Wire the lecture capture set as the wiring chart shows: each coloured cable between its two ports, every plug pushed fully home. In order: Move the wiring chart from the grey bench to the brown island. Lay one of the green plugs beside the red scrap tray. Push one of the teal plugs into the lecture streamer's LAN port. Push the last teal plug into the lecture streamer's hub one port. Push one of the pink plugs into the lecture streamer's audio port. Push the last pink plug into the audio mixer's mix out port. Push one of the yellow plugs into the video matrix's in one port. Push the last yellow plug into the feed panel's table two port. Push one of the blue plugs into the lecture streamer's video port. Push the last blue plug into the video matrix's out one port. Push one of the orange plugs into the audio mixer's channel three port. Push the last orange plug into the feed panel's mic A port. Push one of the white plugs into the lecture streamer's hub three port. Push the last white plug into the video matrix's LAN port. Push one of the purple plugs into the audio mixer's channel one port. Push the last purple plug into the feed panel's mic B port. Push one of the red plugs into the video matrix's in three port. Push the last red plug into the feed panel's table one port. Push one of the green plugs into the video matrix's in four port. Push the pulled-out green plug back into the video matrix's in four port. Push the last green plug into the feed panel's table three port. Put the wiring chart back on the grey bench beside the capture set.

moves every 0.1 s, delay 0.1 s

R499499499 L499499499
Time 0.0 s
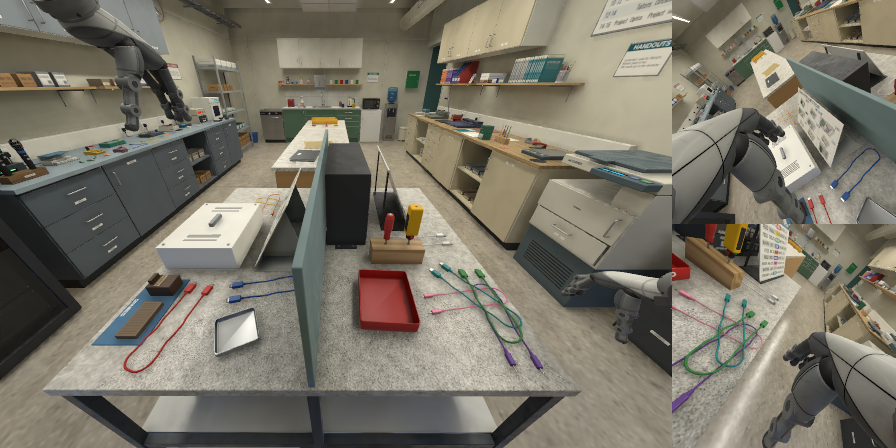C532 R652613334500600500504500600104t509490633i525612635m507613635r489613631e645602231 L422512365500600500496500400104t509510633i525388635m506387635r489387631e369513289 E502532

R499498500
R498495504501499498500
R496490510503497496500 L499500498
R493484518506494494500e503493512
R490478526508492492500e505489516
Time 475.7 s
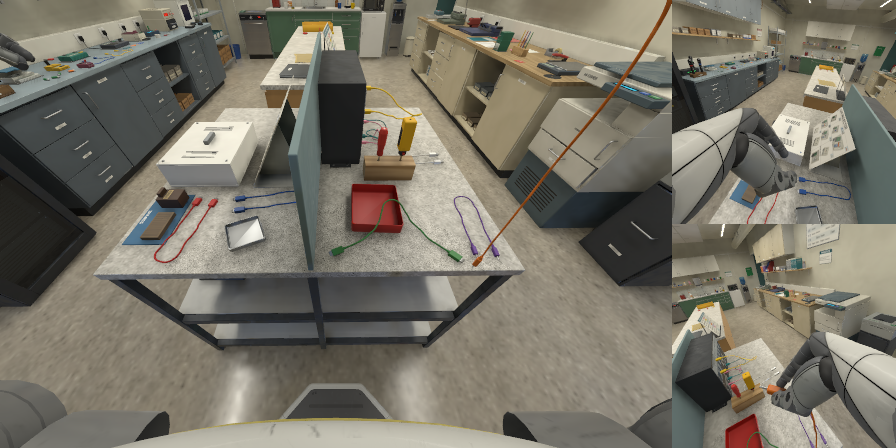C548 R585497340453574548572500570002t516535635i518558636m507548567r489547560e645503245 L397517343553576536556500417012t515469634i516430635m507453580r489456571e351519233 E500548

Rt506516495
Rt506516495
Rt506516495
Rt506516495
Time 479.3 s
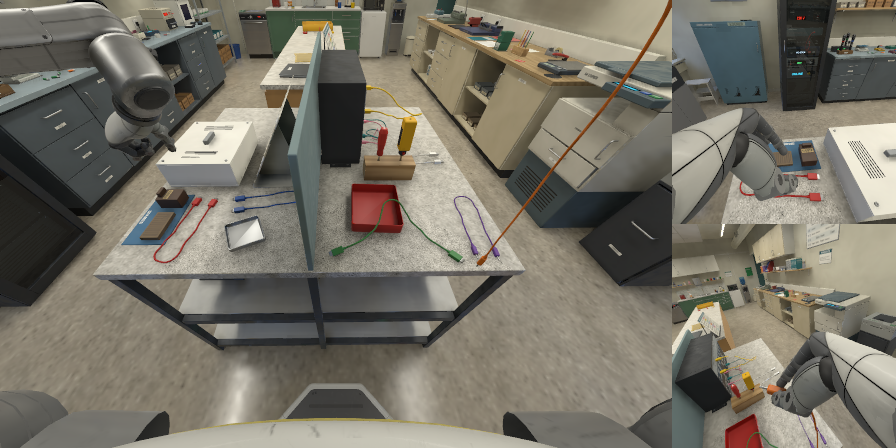C548 R585497340453574548572500570002t516535635i518558636m507548567r489547560e645503245 L400575378490586551594492533019t514474634i517425635m507453580r489456571e373516301 E500548

Rt505516495 L547552510496465497500e565508565
Rt505516495 L548548509497465497500e569507556
Rt505516495 L548546507498466496500e568512547
Rt505516495 L547544506499467495500e559525538
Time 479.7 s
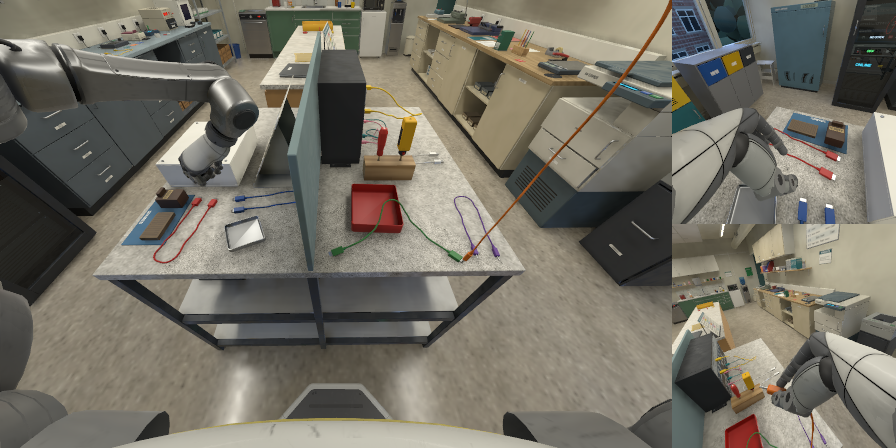C549 R585497340453574548572500570002t516535635i518558636m507548567r489547560e644503245 L417594381473588538570491571019t514474634i517425635m507453580r489456571e393519320 E500548

Rt505516495 L540541504500471495500e546536530
Rt505516495 L531538503500476495500
Rt505516495 L519532502500484496500
Rt505516495 L508527502500492497500
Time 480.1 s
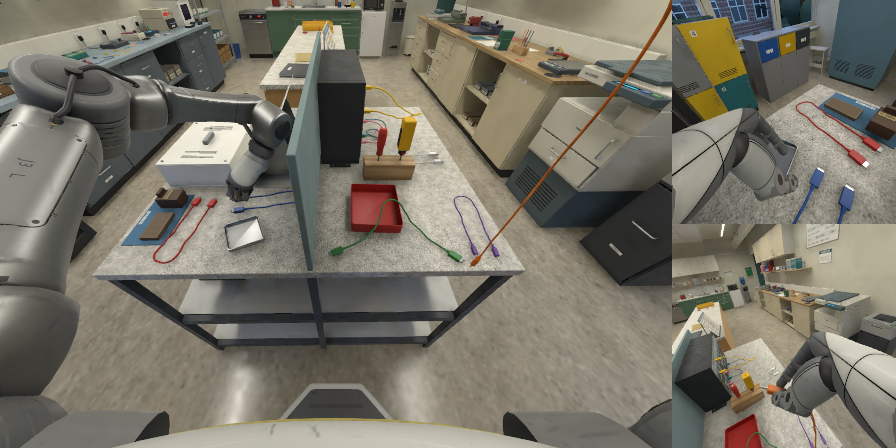C549 R585497340453574548572500570002t516535635i518558636m507548567r489547560e644503244 L432611383465590525537489592019t514474634i517425635m507453580r489456571e413531332 E500548

Rt505516495 L502518501
Rt505516495
Rt505516495
Rt505516495
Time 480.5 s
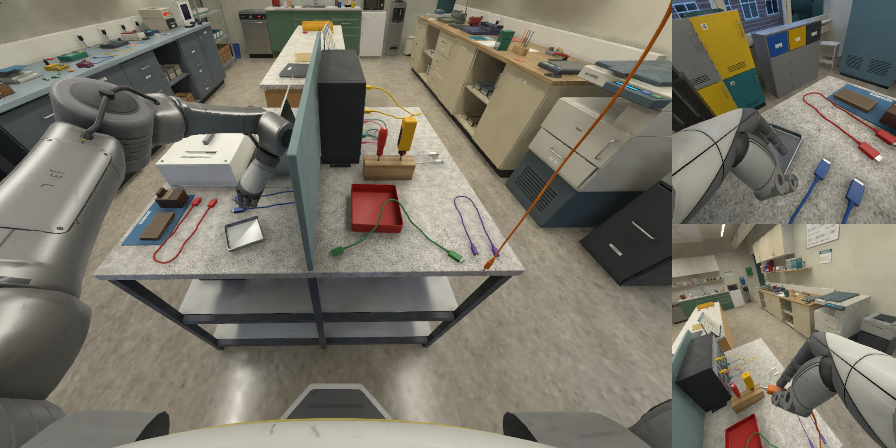C549 R585497340453574548572500570002t516535635i518558636m507548567r489547560e644503245 L434617383465591524533488594019t514474634i517425635m507453580r489456571e417538334 E500548

Rt505516495
Rt505516495 L498500499
Rt505516495
Rt505516496 L497500500
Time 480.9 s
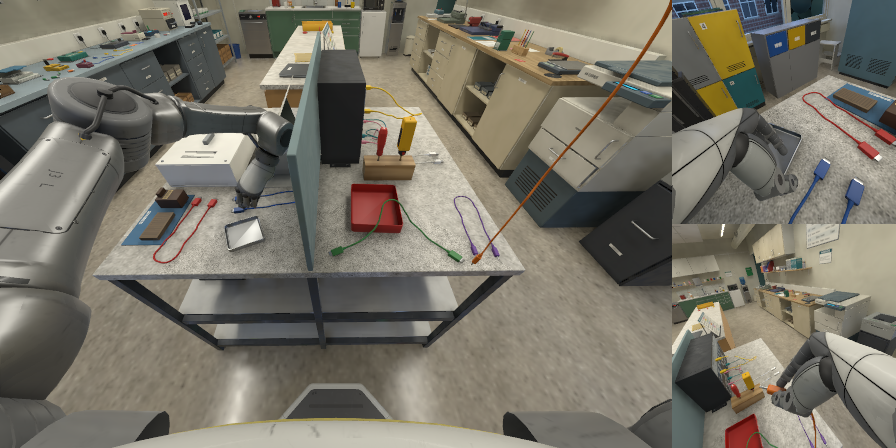C549 R585497340453574548572500570002t516535635i518558636m507548567r489547560e644503245 L434617384465591524533488594019t514474634i517425635m507453580r489456571e416538334 E500548

Rt505516495 L497500500
Rt505516495
Rt505516495
Rt505516495
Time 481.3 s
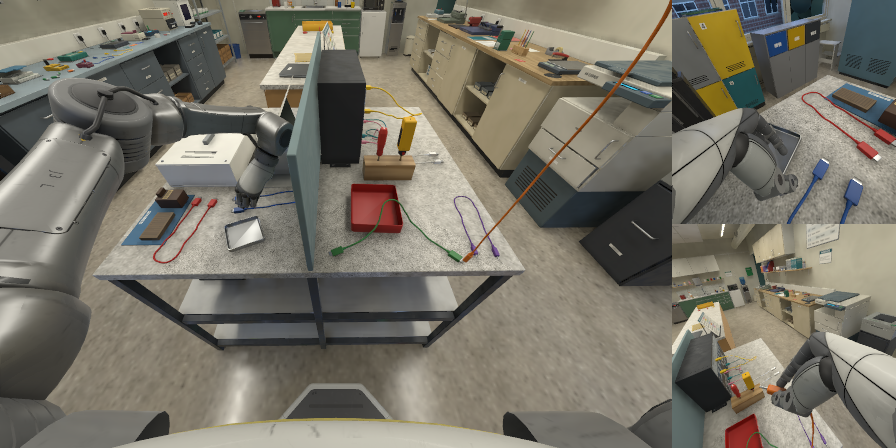C549 R585497340453574548572500570002t516535635i518558636m507548567r489547560e644503245 L433617384465591524533488594019t514474634i517425635m507453580r489456571e416538334 E500548

Rt505516495
Rt505516495
Rt505516495
Rt505516495
